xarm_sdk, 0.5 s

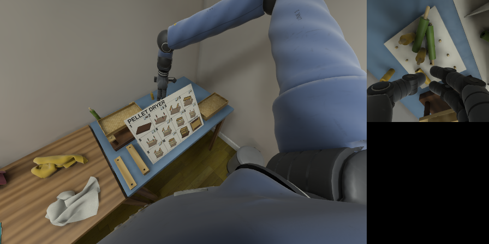R 791 -94 913, 9 22 -97, -98 20 -4, 6, tips 0 -15 176, 15 13 178, -15 13 177. Base. Camera 128 -30 1484, 57 -20 -80, -33 -94 0
arm.set_servo_cartesian([790.7, -93.7, 913.1, -177.4, 13.2, -100.8])
arm.set_gripper_position(31)
arm.move_thumb(0.0, -15.1, 175.8)
arm.move_index(15.2, 12.9, 177.6)
arm.move_middle(-15.2, 13.0, 177.4)
base.move(0.0, 0.0, 0.0)

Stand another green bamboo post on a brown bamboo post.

arm.set_servo_cartesian([802.7, -136.9, 920.0, -182.8, 26.6, -119.6])
arm.set_gripper_position(150)
arm.move_thumb(0.0, -26.8, 176.5)
arm.move_index(15.2, 25.2, 177.9)
arm.move_middle(-15.2, 25.1, 177.6)
